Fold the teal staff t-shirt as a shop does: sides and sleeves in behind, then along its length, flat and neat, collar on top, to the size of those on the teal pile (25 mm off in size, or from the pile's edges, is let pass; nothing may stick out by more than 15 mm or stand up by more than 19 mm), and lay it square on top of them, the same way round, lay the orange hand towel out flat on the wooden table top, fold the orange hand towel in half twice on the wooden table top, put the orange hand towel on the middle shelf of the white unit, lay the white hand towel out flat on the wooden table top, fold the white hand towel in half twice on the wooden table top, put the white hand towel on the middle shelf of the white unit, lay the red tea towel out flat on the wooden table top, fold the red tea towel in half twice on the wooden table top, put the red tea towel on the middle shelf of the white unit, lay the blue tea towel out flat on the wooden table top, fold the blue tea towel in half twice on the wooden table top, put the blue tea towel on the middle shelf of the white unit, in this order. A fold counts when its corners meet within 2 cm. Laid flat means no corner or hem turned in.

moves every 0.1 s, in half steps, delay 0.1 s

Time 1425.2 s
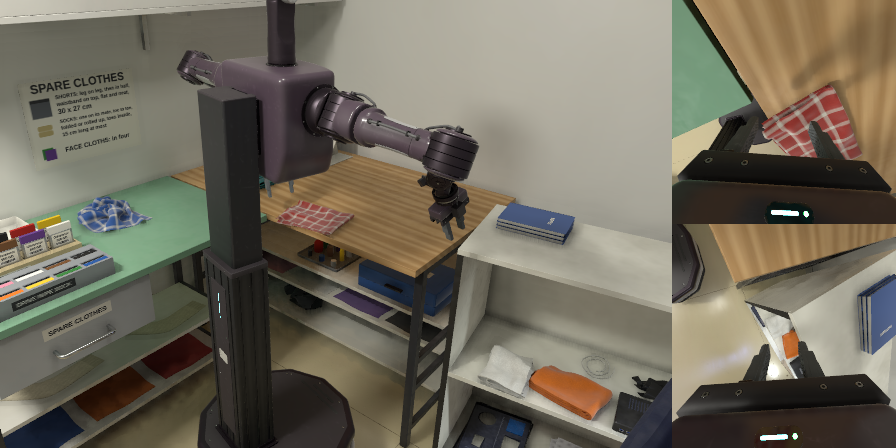C525 R594675603533591526570458557040e563587513 L460697721514598489592491538070e392584713

hold
hold
hold
L509500495501506501503
L523500490504514502507
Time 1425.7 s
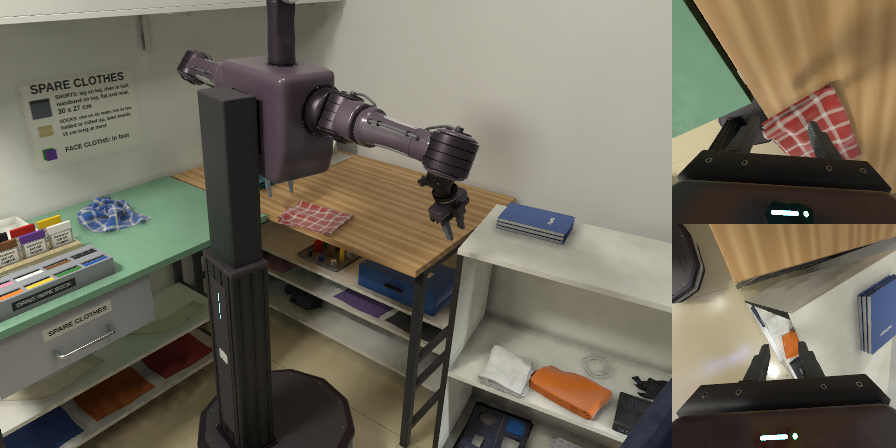C525 R594675603533591526570458557040e563587513 L460697721513599489593492536069e393584713

L538500485505520503500
L545502481507526505512
L547504480507528505500
L547506480507528505504
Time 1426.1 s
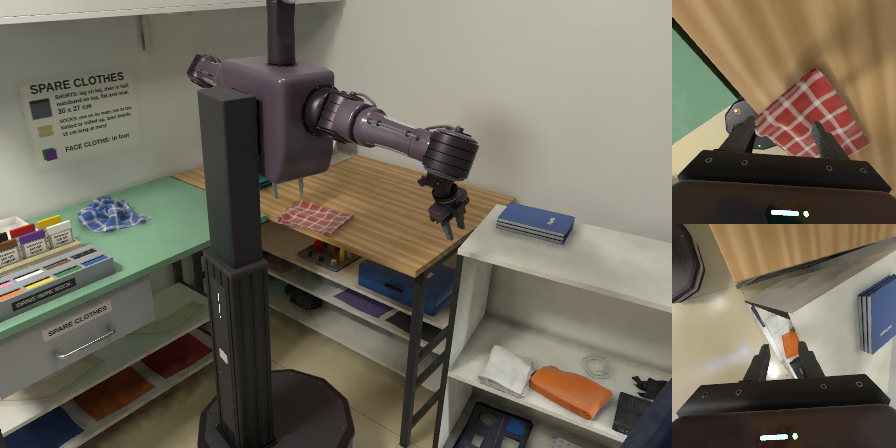C525 R594675603533591526570458557040e563587513 L470698717508599492598493518081e401589719

L542508481507528505500
L538510482507528505505e556518527
L536510484505526503500
L535510485505528503504
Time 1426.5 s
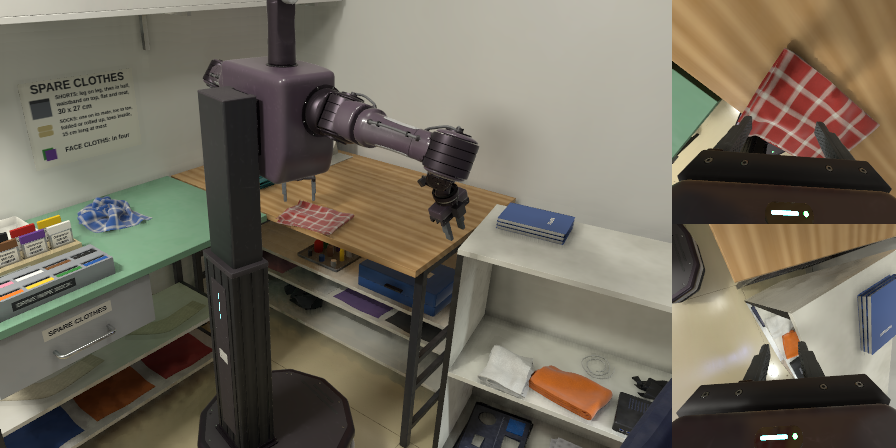C525 R594675603533591526570458557040e563588513 L479700714504600495600496497090e413593725

L531512483507528505500
L529514485507528505500
L528516483505528503500
L526518485504528502500
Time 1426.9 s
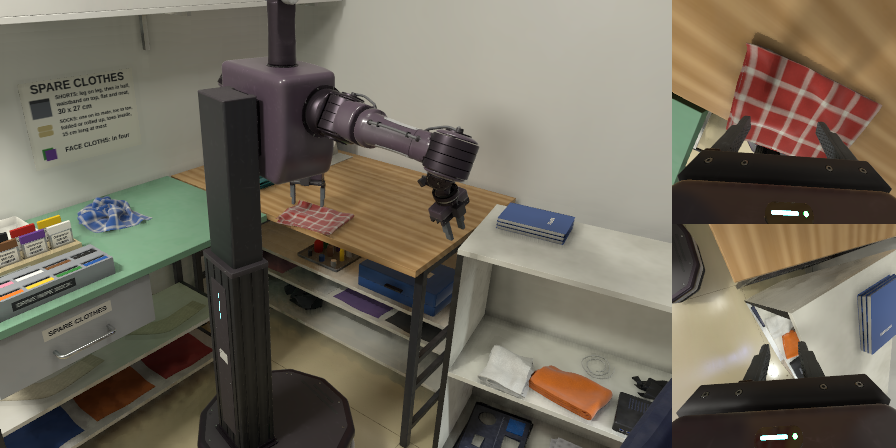C525 R594675603533591526570458557040e563588513 L486704710500600499597500475094e424597728

L524522484503528500500
L522526486500528500500
L513524491499524499500
L507520496499518499500
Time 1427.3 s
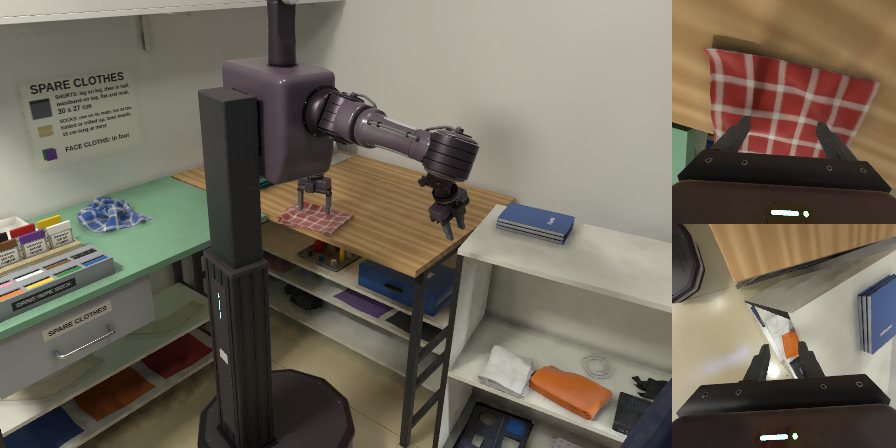C525 R594675603533591526570458557040e563588513 L491709708499600500590500456094e431600728

L500518497500510500500
L499514499
L499512499
L500510500
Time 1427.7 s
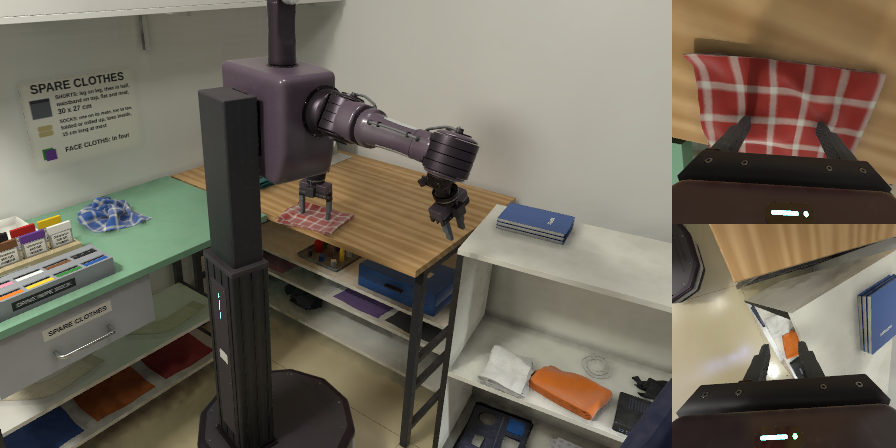C525 R594675603533591526570458557040e563587513 L491713707499600500588501452094e433602728

L499506501
L497502500
hold
L499500499
hold
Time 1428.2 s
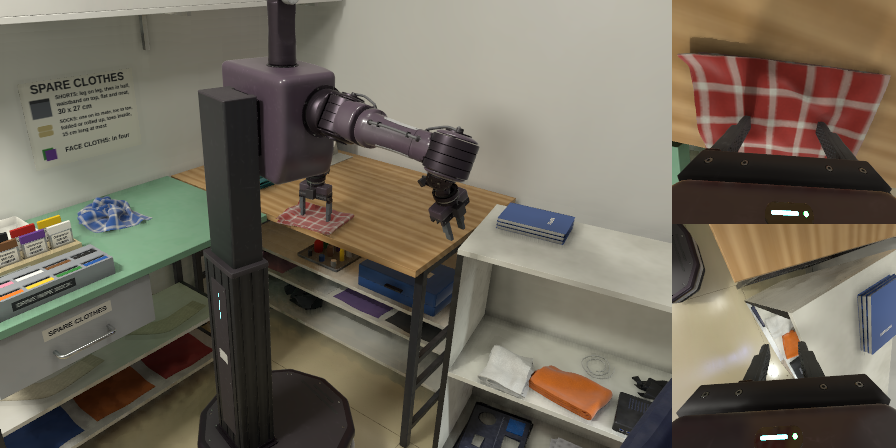C525 R594675603533591526570458557040e563587513 L491714707499600500588500452094e433602728

hold
L505500503501498499500
L514500509501496499500
L523500514500494500500
L532500517500492500500
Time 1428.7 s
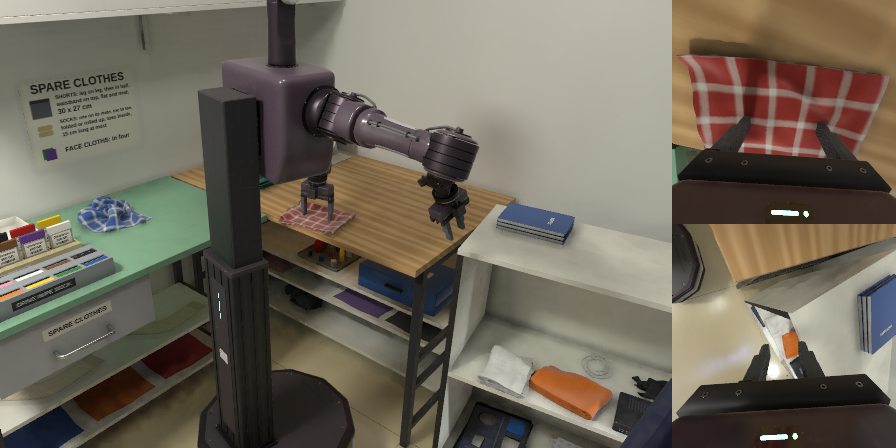C525 R594675603533591526570458557040e563588513 L495714710500600500589500455094e435603728

L533500516500492500500
L532500515500492500500
L532500512500492500503
L532500509500492500503
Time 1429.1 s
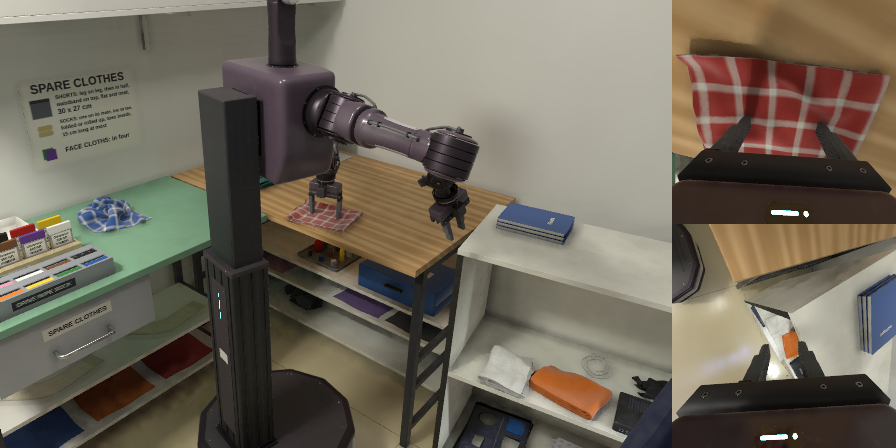C525 R594675603533591526570458557040e563588513 L503714713500600500592500461094e441604728

L529500506501492499503e533502498
L528500502501492499503
L527500497500486500497
L524500494500480500500
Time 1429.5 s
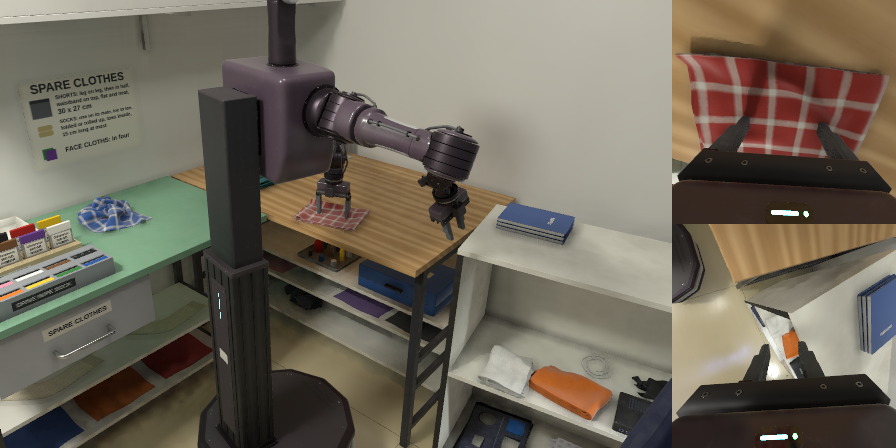C525 R594675603533591526570458557040e563587513 L510714713500600500595500470094e447605728

L526500493500476500500
L527500495500476500500
L527500492500476500500
L529500490500476500500
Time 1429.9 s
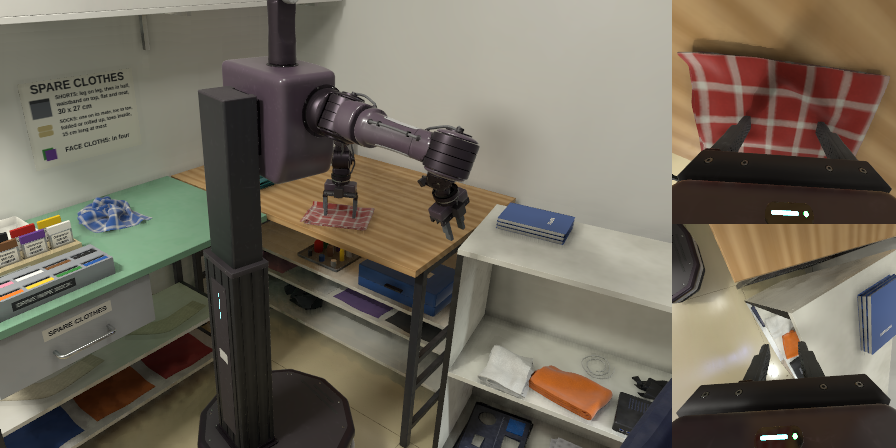C525 R594675603533591526570458557040e563587513 L516714711500600500599500488094e452607726

L529500488500476500503
L528500486500476500503
L528500486501476499503
L529500485501476499503
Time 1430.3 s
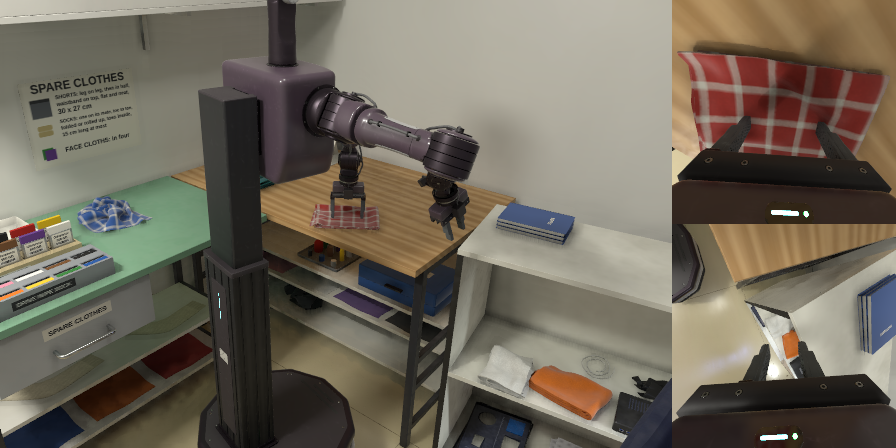C525 R594675603533591526570458557040e563587513 L523714708500600500600500506097e458610724

L529500482500478500497
L528500480500478500500
L522500483500482500490
L515500487500486500500
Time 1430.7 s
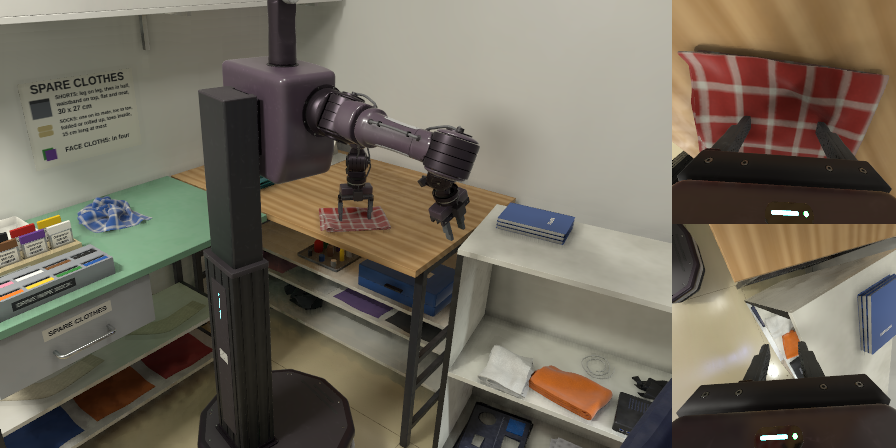C525 R594675603533591526570458557040e563587513 L528714705500600500598500520086e464612722

L507500493500492500510
hold
L497500500
hold
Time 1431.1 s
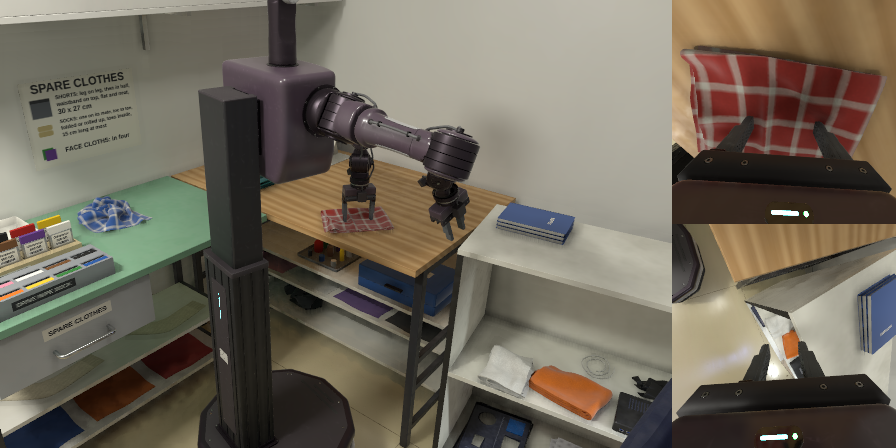C525 R594675603533591526570458557040e563587513 L529714704500600500597500524087e465613721

hold
hold
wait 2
L503500495500496500500
L510500491500490500500
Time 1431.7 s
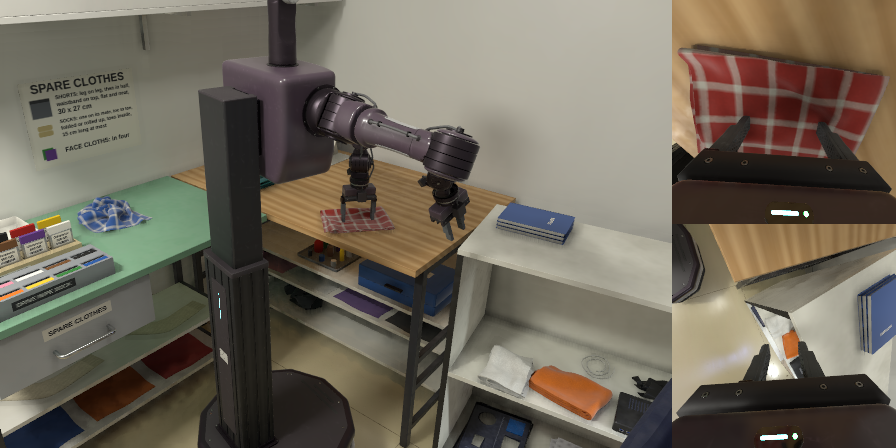C525 R594675603533591526570458557040e563587513 L530714704500600500597500526096e465613721

L516500485500484500500
L522500480500478500500
L523500477500476500500
L523500477500478500500
